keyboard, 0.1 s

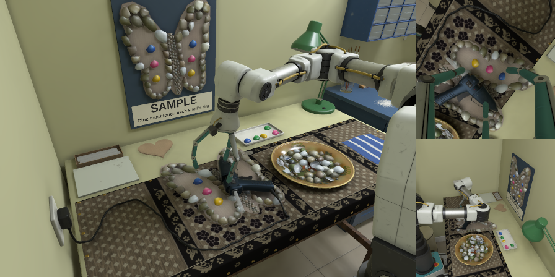R 29 539 716, -12 99 1, -53 -8 85, 113, tips 0 -63 200, 55 32 200, -54 32 200. Base. Camera 645, 0 52 85, 100 0 0

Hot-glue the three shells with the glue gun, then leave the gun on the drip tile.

> d12 f1 q4 l1 z2
